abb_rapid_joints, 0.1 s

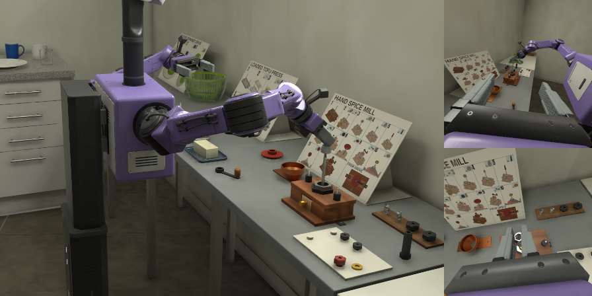R joints 134 59 53 118 50 62 47, 590 -229 233, 74 6 -67, 7 -100 0, 17. L joints 129 116 71 120 5 -84 136, 371 323 344, 31 -95 -7, -95 -30 -7, 94. Torso joints 748. Base. Camera -345 -1723 784, 35 88 -32, 93 -36 3
T_ROB_R: MoveAbsJ [134.1,58.7,52.7,118.4,50.5,62.4,47.5], vmax, fine, tool0;
T_ROB_R: g_MoveTo 17.4;
T_ROB_L: MoveAbsJ [129.2,116.3,71.5,119.9,4.6,-83.5,136.5], vmax, fine, tool0;
T_ROB_L: g_MoveTo 94.0;
Set_torso [747.9];
Set_base [0.0,0.0,0.0];

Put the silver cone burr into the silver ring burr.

T_ROB_R: MoveAbsJ [131.5,59.0,51.5,119.4,46.5,60.5,51.1], vmax, fine, tool0;
T_ROB_R: g_MoveTo 0.2;
